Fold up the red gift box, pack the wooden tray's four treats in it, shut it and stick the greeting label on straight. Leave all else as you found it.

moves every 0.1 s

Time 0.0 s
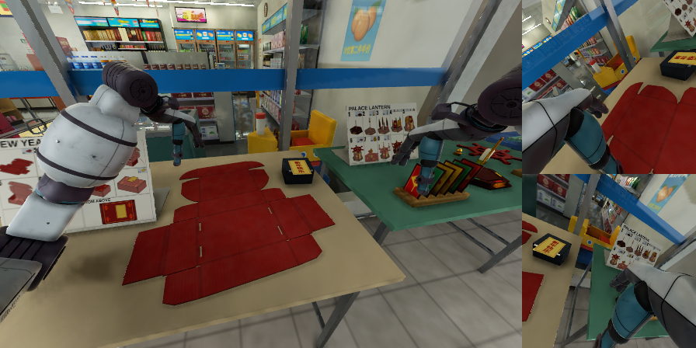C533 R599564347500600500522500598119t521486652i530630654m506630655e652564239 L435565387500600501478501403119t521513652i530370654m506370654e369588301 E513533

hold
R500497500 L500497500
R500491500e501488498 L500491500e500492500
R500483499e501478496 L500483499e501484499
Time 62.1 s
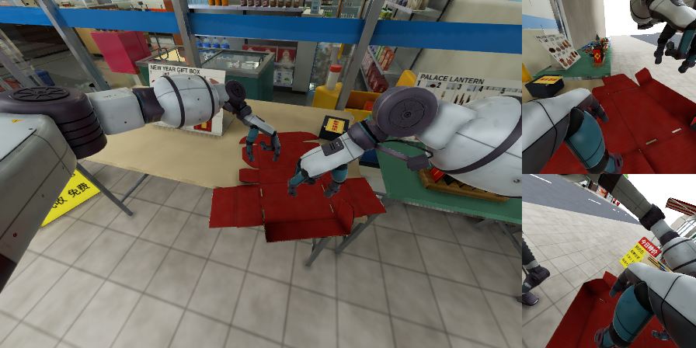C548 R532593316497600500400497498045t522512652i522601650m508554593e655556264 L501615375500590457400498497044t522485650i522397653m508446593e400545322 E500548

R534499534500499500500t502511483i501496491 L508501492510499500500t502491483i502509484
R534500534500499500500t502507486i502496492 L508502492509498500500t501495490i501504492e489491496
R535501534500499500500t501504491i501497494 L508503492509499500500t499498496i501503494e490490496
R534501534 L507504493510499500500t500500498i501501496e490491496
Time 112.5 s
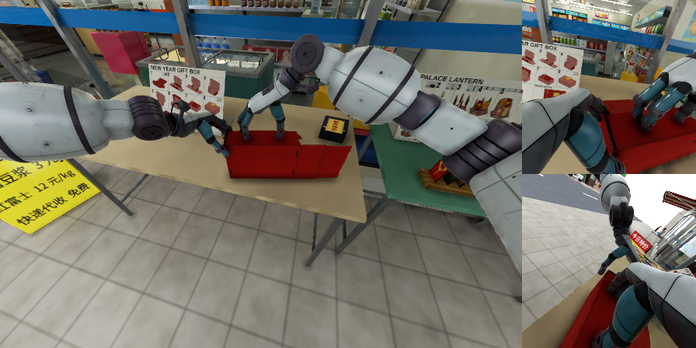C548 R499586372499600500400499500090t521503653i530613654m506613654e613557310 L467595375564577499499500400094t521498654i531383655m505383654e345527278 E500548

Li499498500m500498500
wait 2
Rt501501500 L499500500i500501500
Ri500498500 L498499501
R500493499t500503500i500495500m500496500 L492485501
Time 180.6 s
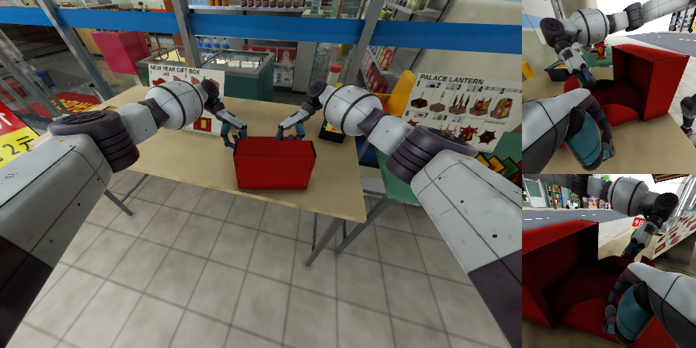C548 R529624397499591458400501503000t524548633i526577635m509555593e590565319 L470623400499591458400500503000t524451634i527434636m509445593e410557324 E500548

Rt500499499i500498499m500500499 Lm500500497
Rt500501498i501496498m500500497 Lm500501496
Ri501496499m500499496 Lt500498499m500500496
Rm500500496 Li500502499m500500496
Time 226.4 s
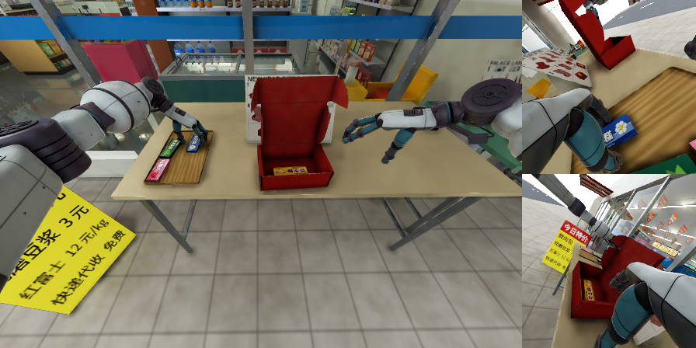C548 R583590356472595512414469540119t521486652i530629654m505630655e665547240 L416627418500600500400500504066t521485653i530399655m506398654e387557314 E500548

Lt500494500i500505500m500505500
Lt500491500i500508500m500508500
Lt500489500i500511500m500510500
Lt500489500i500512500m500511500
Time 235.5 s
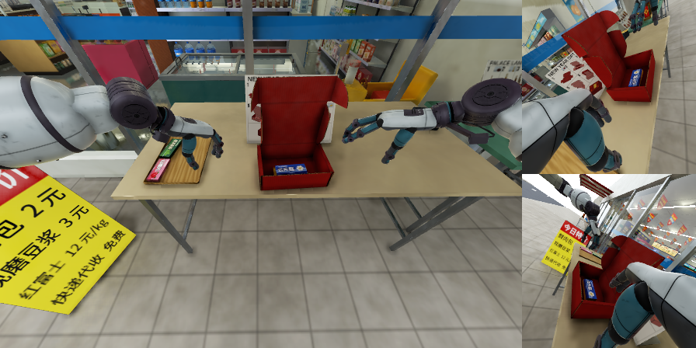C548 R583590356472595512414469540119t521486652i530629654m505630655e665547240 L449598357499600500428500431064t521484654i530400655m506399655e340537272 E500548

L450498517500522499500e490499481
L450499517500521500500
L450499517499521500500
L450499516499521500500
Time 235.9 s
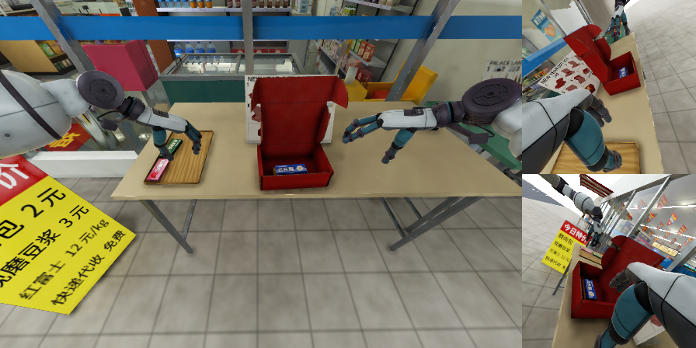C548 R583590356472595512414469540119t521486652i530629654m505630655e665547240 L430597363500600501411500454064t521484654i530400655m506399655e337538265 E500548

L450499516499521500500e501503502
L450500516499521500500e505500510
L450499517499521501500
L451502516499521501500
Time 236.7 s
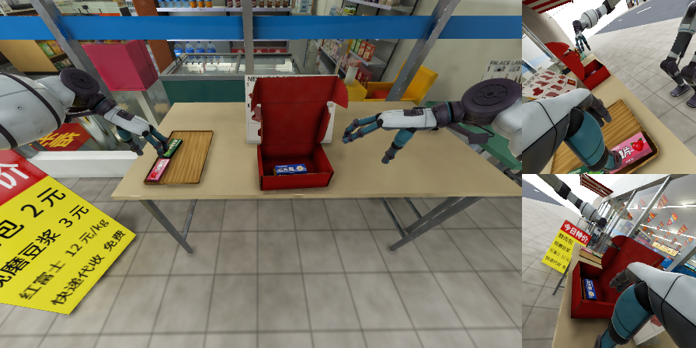C548 R583590356472595512414469540119t521486652i530629654m505630655e665547240 L393606375501600501400501505064t521484654i530400655m506399655e341543273 E500548

L499530500
L500511500
hold
hold
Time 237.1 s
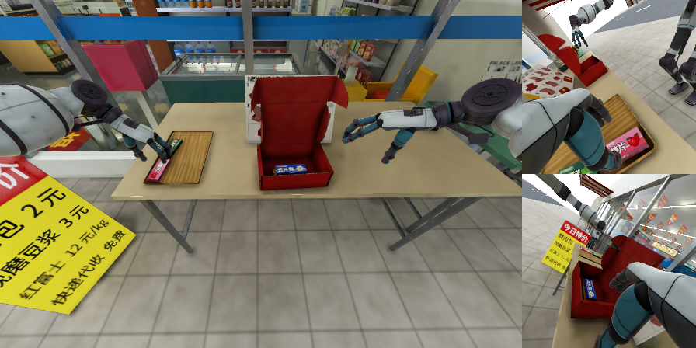C548 R583590356472595512414469540119t521486652i530629654m505630655e665547240 L392614375499600500400499505064t521484654i530400655m506399655e342546274 E500548

L498518497500500500500
L495534495
L495533495
L499518499
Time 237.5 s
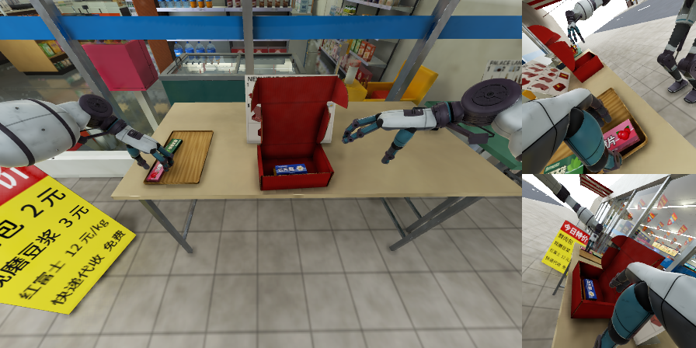C548 R583590356472595512414469540119t521486652i530629654m505630655e665547239 L391625373500600500400500505064t521484654i530400655m506399655e342550273 E500548

L504508500500501500500
L508504499e502500504
L508504499500500500500e501498502
L507505500
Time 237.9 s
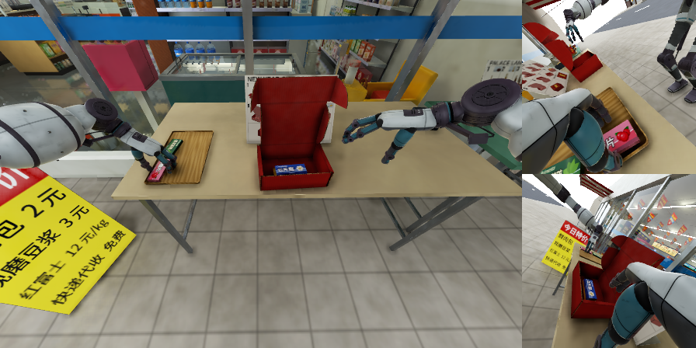C548 R583590356472595512414469540119t521486652i530629654m505630655e665547240 L393627374499600500400499505067t521487654i530400655m506399655e343550274 E500548

L505506500t500498499
L504506499t500499500i500502500m500502500
L503506500t500498500i500505500m500506500
Lt500498500i500508500m500509500
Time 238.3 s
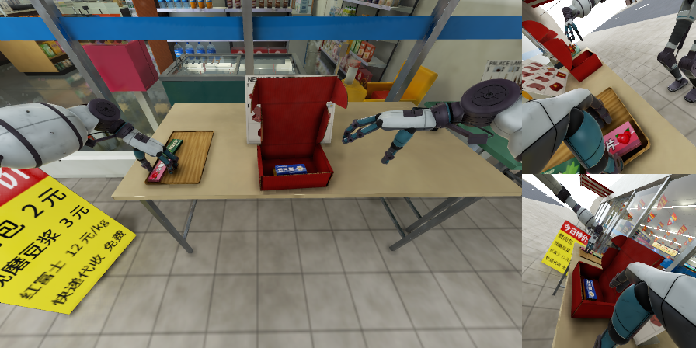C548 R583590356472595512414469540119t521486652i530629654m505630655e665547240 L395627374498600500400498505067t521491653i530403655m506403655e343550275 E500548

Lt500498500i500510500m500510500
Lt500498500i500511500m500510500
L500505500i500505500m500506500
Lm500501500
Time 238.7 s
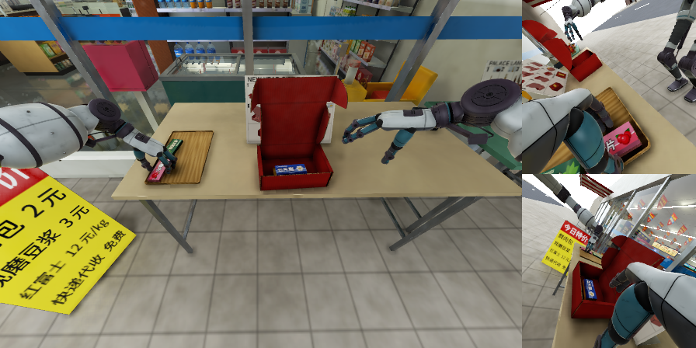C548 R583590356472595512414469540119t521486652i530629654m505630655e665547240 L395627374498600500400498505057t521491653i530413655m506414655e343550275 E500548

Lt500494500i500501499m500500499
Lt500489500i500504499m500501499
Lt501485500i500506499m500503499
hold
hold
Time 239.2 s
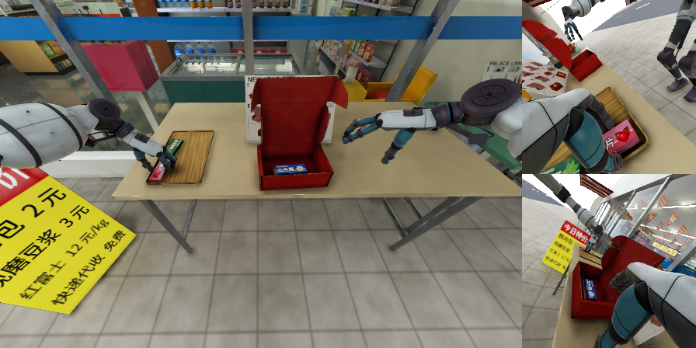C548 R583590356472595512414469540119t521486652i530629654m505630655e665547240 L394627374498600500400498505048t521485653i530419654m506416654e343550275 E500548

hold
hold
L501504500
L501498500
L501489500
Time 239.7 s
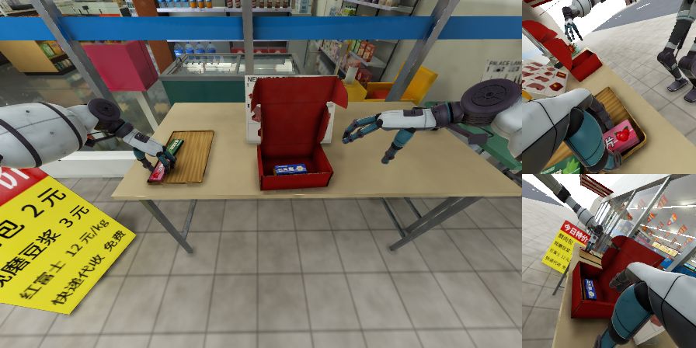C548 R583590356472595512414469540119t521486652i530629654m505630655e665547240 L395627374498600500400498505044t522482653i530418654m506416654e343550274 E500548

L501473500t500488499i500507499m500506500
L500459500i500504499m500503500e496485496
L502451499500497499500t500492499e494480493
L507451498500493500500t499501501i500492502m500496501
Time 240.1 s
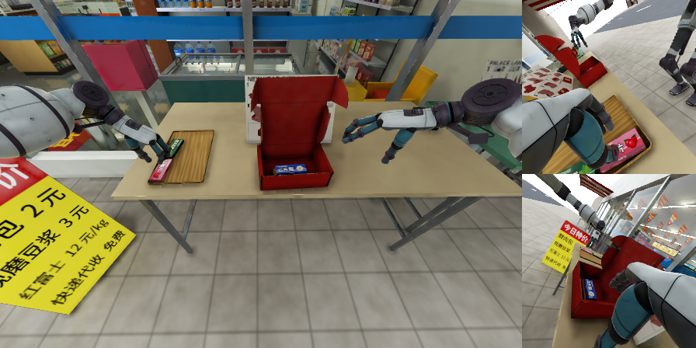C548 R583590356472595512414469540119t521486652i530629654m505630655e665547240 L395611373500600500400500504028t522470652i530423653m506420654e341544272 E500548

L513467496500490500500t499500501
L510487497i500496501
L504499499499498499500t500497500i500499500
hold
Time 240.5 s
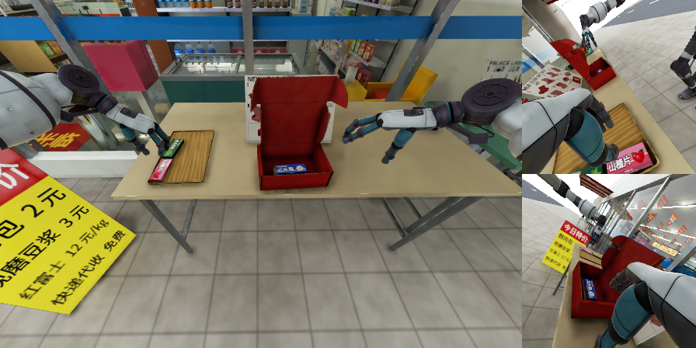C548 R583590356472595512414469540119t521486652i530629654m505630655e665547240 L399602372500600500400500495033t521470653i530417654m506416655e339542270 E500548

hold
hold
L513494496500493500500
R500500499 L527489491500485500500
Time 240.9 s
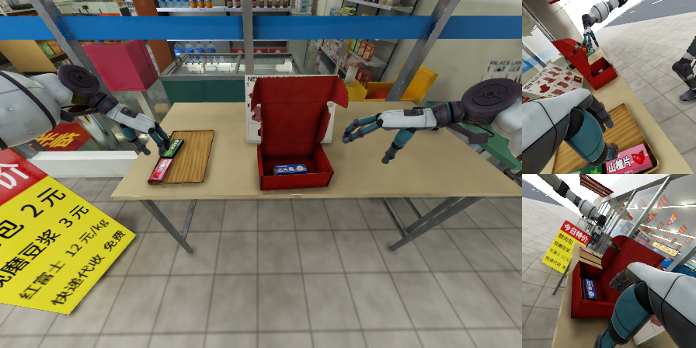C548 R583590356472595512414469540119t521486652i530629654m505630655e665547240 L401602371500600500400500491032t521469653i530416654m506416655e339541269 E500548

L539491487500479500500
L547496485501476500500e492494484
L551499484501475500500e495492490
L551499484501476500500
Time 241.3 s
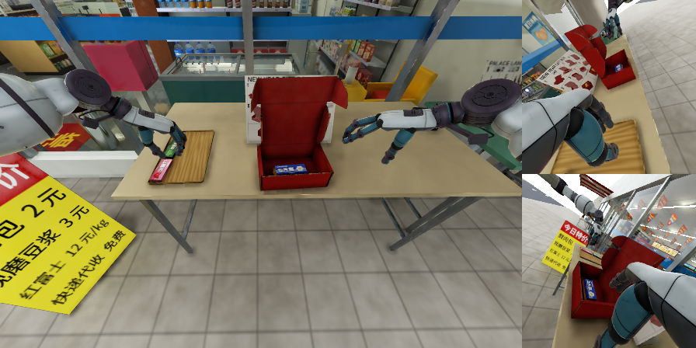C548 R583590356472595512414469540119t521486652i530629654m505630655e665547240 L419599366499600500409499458032t521469653i530416654m506416655e336539263 E500548

L549500485501476499500
L547499485501477499500
L546500485501478499500
R500500500 L547499485501478500500
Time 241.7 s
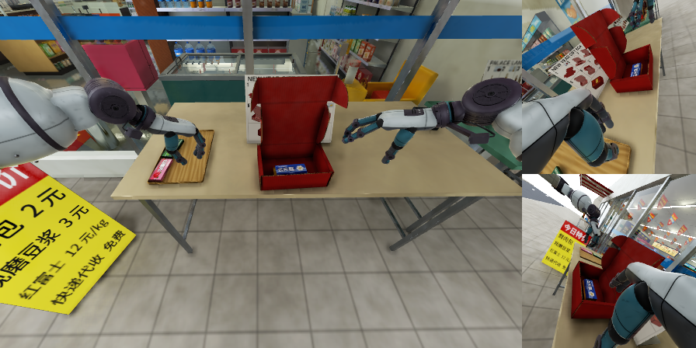C548 R583590356472595512414469540119t521486652i530629654m505630655e665547240 L440599359500600500429499430032t521469653i530416654m506416655e337537265 E500548

L548500485500477500500e514508525
L550500485500476500500e518508532
L551500485501475500500
L551499485501475501500
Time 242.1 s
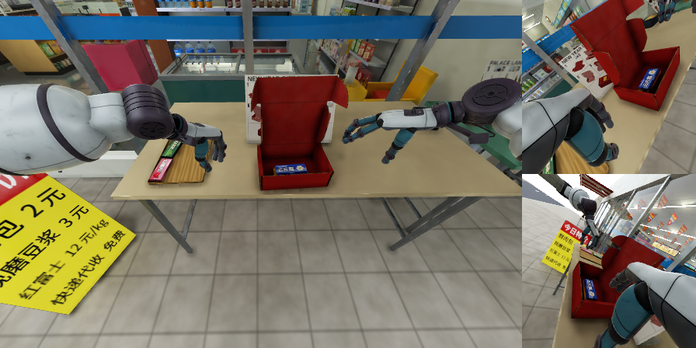C548 R583590356472595512414469540119t521486652i530629654m505630655e665547240 L458599353500600499454499411032t521469653i530416654m506416655e345540279 E500548

L552499487501475501500
L552500491501476501500e551504557
L553501495500477501500e560502558
L553500500500479501500e566500555
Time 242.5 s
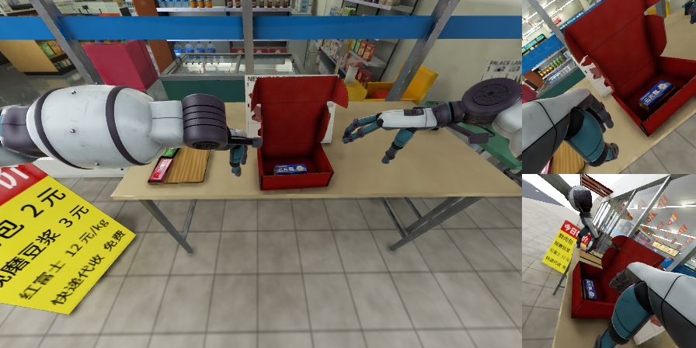C548 R583590356472595512414469540119t521486652i530629654m505630655e665547240 L480599349501600500489500401032t521469653i530416654m506416655e366542302 E500548

L553500504500485502500e564494548
L553500506e561494539
L552500509e553499530
L550501513500500500500e550501524
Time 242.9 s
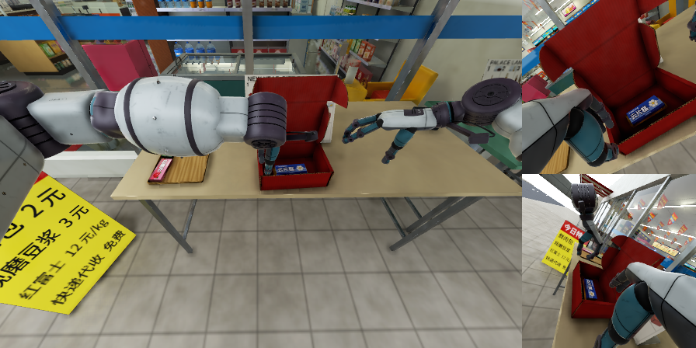C548 R583590356472595512414469540119t521486652i530629654m505630655e665547240 L503599350500600500507500400032t521469653i530416654m506416655e391541319 E500548

L547501520e547500520
L543502527e542501516
L538502534e539501513
L534501539e535501510
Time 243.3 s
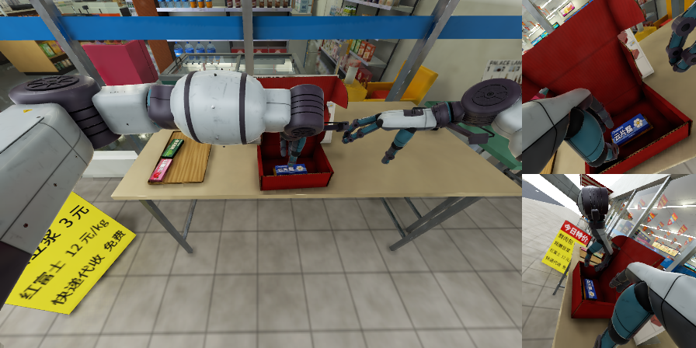C548 R583590356472595512414469540119t521486652i530629654m505630655e665547240 L524599362500600499507499400032t521469653i530416654m506416655e411541326 E500548

L523502531e526500507
L510500515e509501502
Le500502500
hold
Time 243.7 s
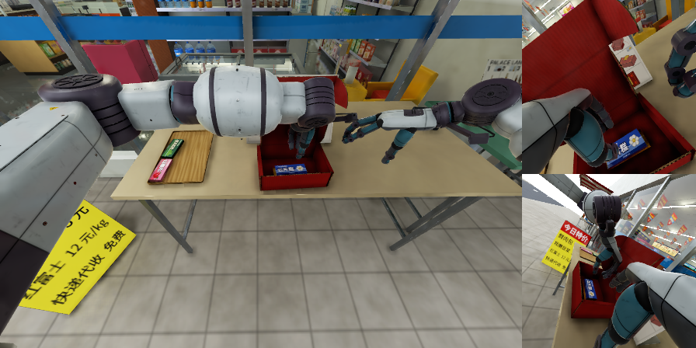C548 R583590356472595512414469540119t521486652i530629654m505630655e665547239 L531599370500600499507499400032t521469653i530416654m506416655e418541328 E500548

L498501499501500500500
hold
hold
hold
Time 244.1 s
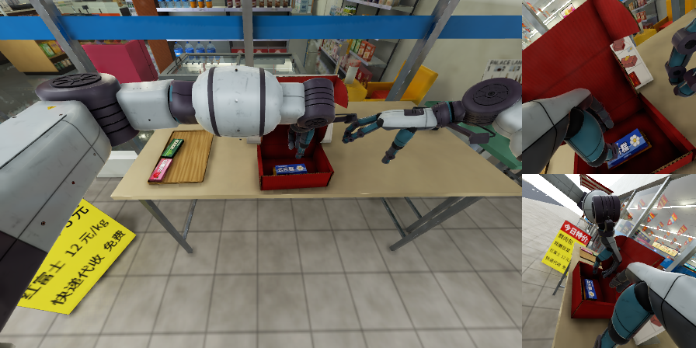C548 R583590356472595512414469540119t521486652i530629654m505630655e665547239 L531599370500600500507500400032t521469653i530416654m506416655e417541328 E500548

R500500500 L500500500
hold
hold
L502495482t500502500i500497500m500497500
L500491465i500498500
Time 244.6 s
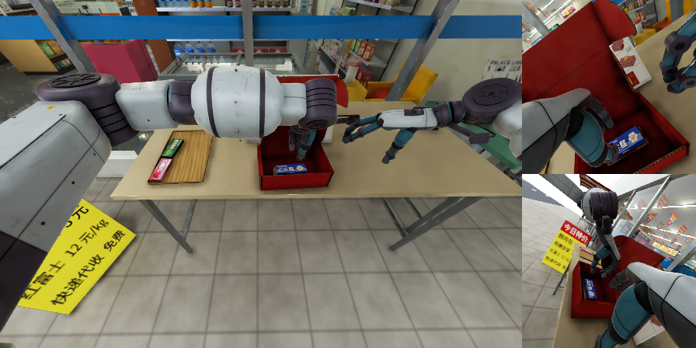C548 R583590356472595512414469540119t521486652i530629654m505630655e665547239 L531598364500600500507500400035t521470653i530415655m506415655e417541327 E500548

L481493467t500505500i500495500m500495500e480496495
L460498479t500507500i500493500m500493500e461496489
L450501485t500510500i500490500m500490500e450499484
R499500501 L448502486499501500500t500511500i500489500m500489500e449500481
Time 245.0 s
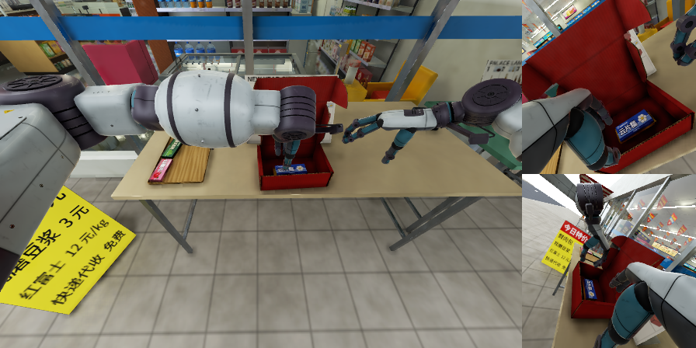C548 R583590356472595512414469540119t521486652i530629654m505630655e665547239 L515598355500600501507501400053t521478653i530405655m506405655e404541324 E500548

L449501486499508500500e444497475
R501500500 L450501486499515500500e436498467
L449500487499519500500e434498460
L448501489499521500500e435498454
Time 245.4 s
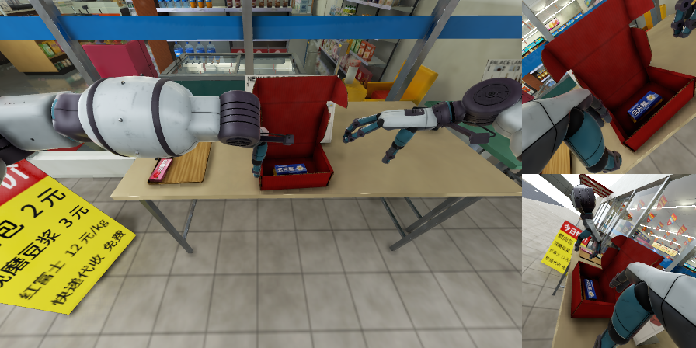C548 R583590356472595512414469540119t521486652i530629654m505630655e665547240 L493598350500600501484501401064t521484653i530400655m506400655e377540310 E500548

L448500495499522500500e436496449
L448500500499522500500e443496447
L448500506499521499500e450496447
L448499511499521499500
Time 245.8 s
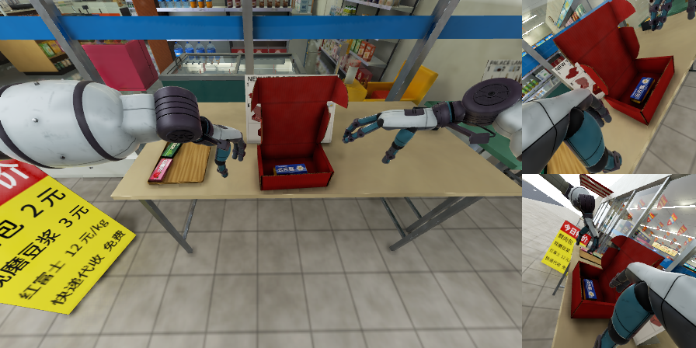C548 R583589356472595512414469540119t521486652i530629654m505630655e665547239 L471598350499600500454500411064t521484653i530400655m506399655e353538289 E500548

L449499514499521499500
L449499516500521499500
L449499517500521499500e479497466
L450499517499521499500e485497474
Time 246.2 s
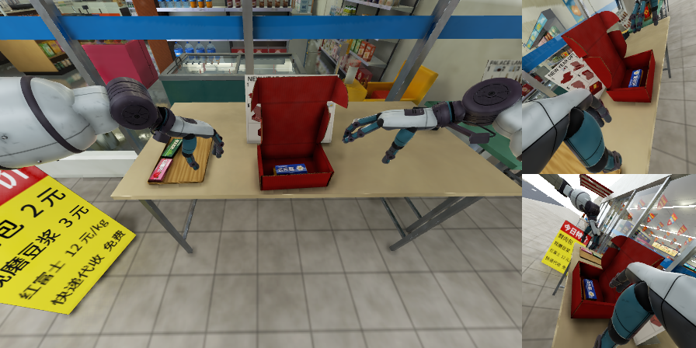C548 R583590356472595512414469540119t521486652i530629654m505630655e665547240 L449598357500600501428500431064t521484653i530400655m506399655e340537272 E500548

L450499517499521499500e489500480
L450500516499521499500e492503485
L450500516500521500500e496504492
L450500516500521500500e499503498
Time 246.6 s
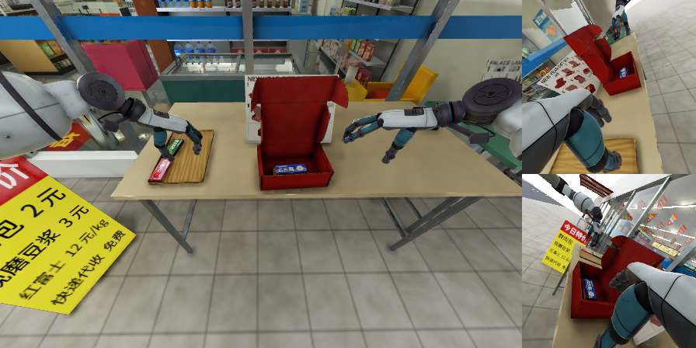C548 R583590356472595512414469540119t521486652i530629654m505630655e665547240 L431597363500600501412501453064t521484653i530400655m506399655e337538265 E500548

L450500516499521500500
L450499516499521501500
L450502516499521501500
L452506516499520501500
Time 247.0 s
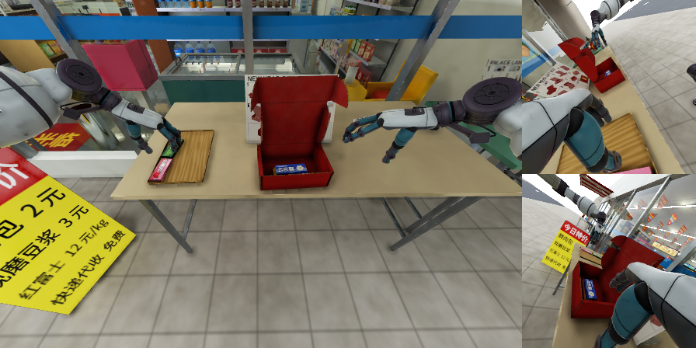C548 R583589356472595512414469540119t521486652i530629654m505630655e665547239 L409597369501600501401501483064t521484653i530400655m506399655e338540267 E500548

L459519513499518501500e510507517
L469532510499514501500e510509516
L483544506499508501500e508512512
L494547502e505513506
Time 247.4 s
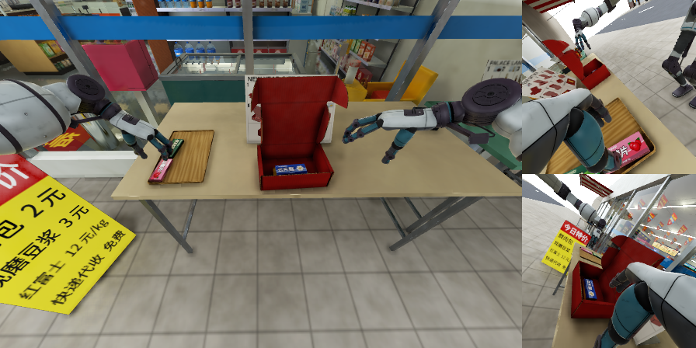C548 R583590356472595512414469540119t521486652i530629654m505630655e665547239 L395612374501600500400501504064t521484653i530400655m506399655e341545273 E500548

L499531500
L501510500
hold
hold
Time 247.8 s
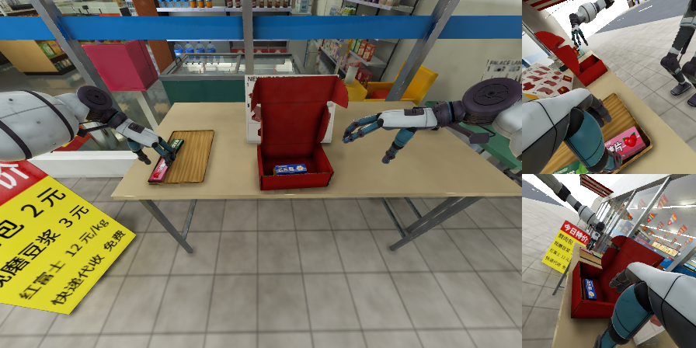C548 R583590356472595512414469540119t521486652i530629654m505630655e665547240 L395617374500600500400500504064t521484653i530400655m506399655e342547274 E500548

L497513500500500501500
L495524501
L497525501
L499516501
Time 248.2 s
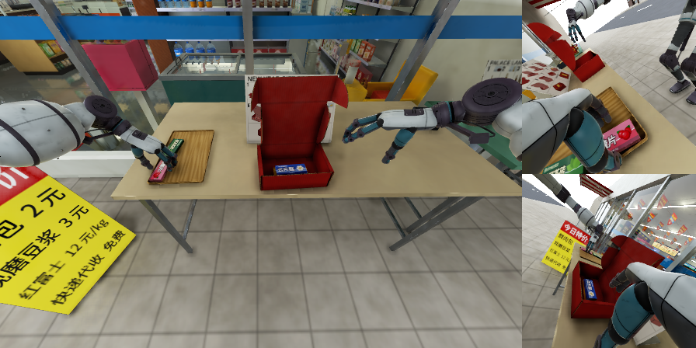C548 R583590356472595512414469540119t521486652i530629654m505630655e665547239 L394626374500600500400500504064t521484653i530400655m506399655e343550274 E500548

L500508500
L500502499
hold
hold
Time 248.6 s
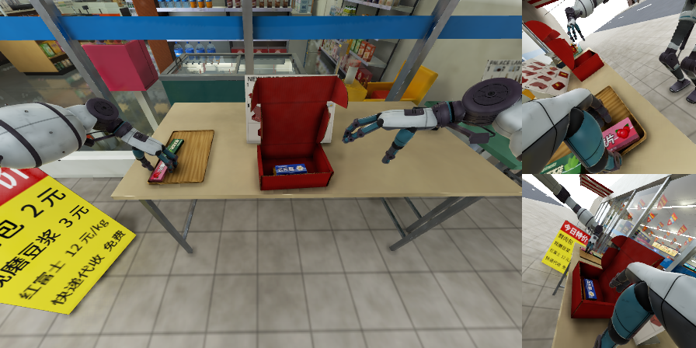C548 R583590356472595512414469540119t521486652i530629654m505630655e665547240 L394627374500600500400500504065t521485653i530400655m506399655e343551274 E500548

L503500500
L506499500
L508499500t500499500
L509500500
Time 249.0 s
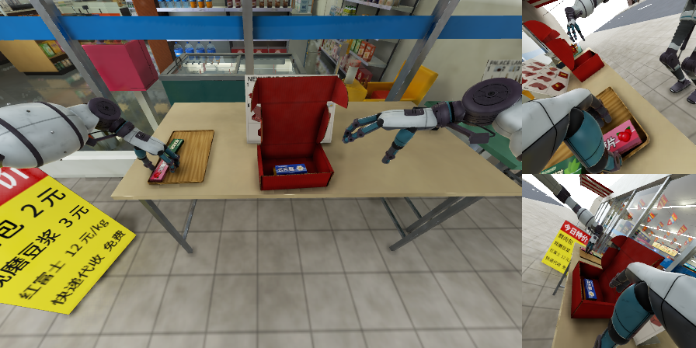C548 R583590356472595512414469540119t521486652i530629654m505630655e665547240 L396626374499600500400499504065t521485653i530400655m506399655e343551275 E500548

L510501500
L509501500t500498500e501497502
L506501500t501497500
hold
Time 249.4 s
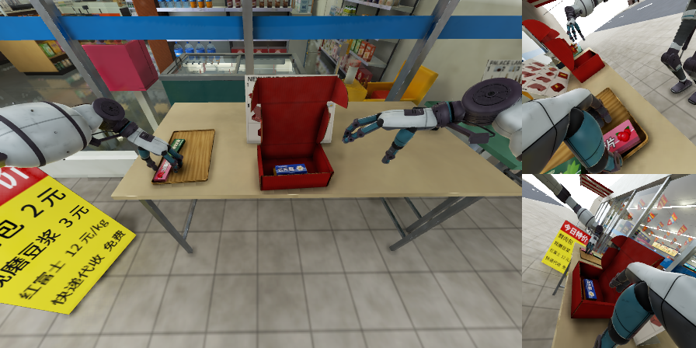C548 R583590356472595512414469540119t521486652i530629654m505630655e665547240 L399627374499600500400499504066t521486653i530400655m506399655e343550275 E500548

hold
Lt500496500
L500500500500501501500
L501501500500501505500
L503502500500500509500t500496500
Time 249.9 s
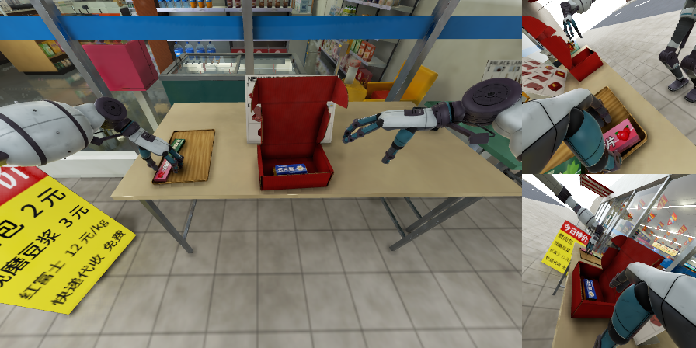C548 R583590356472595512414469540119t521486652i530629654m505630655e665547240 L400627374494600500400494505064t521484653i530400655m506399655e344550276 E500548

L503503500
L501504500500500502500
Lt500500501
L499505500500500501500t500501500
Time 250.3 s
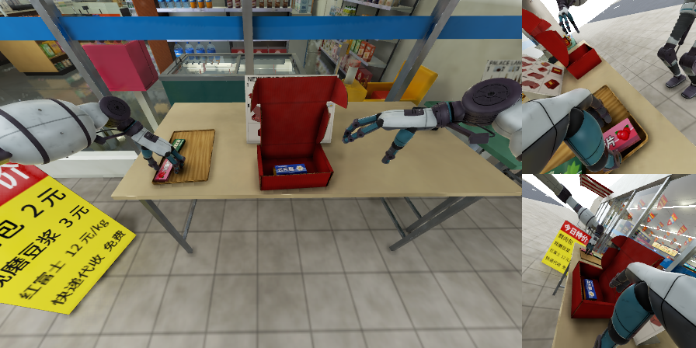C548 R583590356472595512414469540119t521486652i530629654m505630655e665547240 L400627374491600500401491504061t521482654i530401654m506400654e344549277 E500548

hold
Lt500502499i499499500
Lt500498500i499501500m500501500
L500505499t500497500i500501500
L501505499t500493500i500504500m500502500
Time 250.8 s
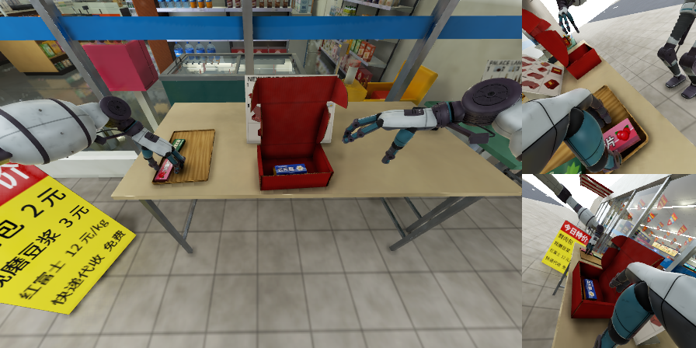C548 R583590356472595512414469540119t521486652i530629654m505630655e665547240 L400627374490600500401490504060t521483653i530402654m506402654e344549277 E500548

L502505500
L502505500i500503500m500501500
L501505500t500495499i500503500m500502500
L501505500i500503500m500502500
